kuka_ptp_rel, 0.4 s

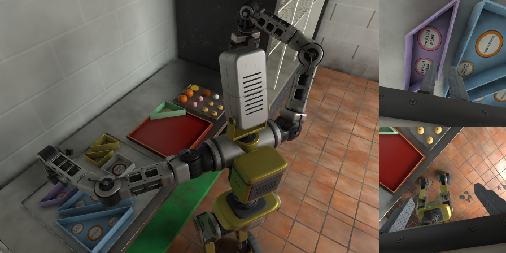R joints 164 22 -133 73 -28 109 -145, 363 -176 433, 0 0 -100, 0 -100 0, 110. L joints 72 92 -68 60 -91 94 -87, 289 692 78, 0 0 -100, -82 -58 0, 22. Torso joints 418. Base. Camera -485 455 1031, 65 -28 -70, -41 -91 -1

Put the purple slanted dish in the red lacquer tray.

R: PTP_REL {A1 0.05, A2 0.00, A3 0.01, A4 0.05, A5 0.02, A6 0.00, A7 0.04}
L: PTP_REL {A1 -3.54, A2 0.30, A3 -3.54, A4 0.13, A5 3.80, A6 -5.99, A7 -0.17}
